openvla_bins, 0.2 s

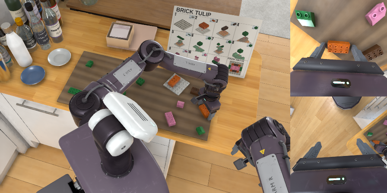R 321 219 873, 0 54 84, -56 -70 45, 110. L 283 63 1320, -1 54 84, -38 -78 50, 82. Base. Camera 1176, 0 -54 -84

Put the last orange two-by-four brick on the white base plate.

128 128 128 128 128 128 255 128 128 128 128 128 128 119 128 128 128
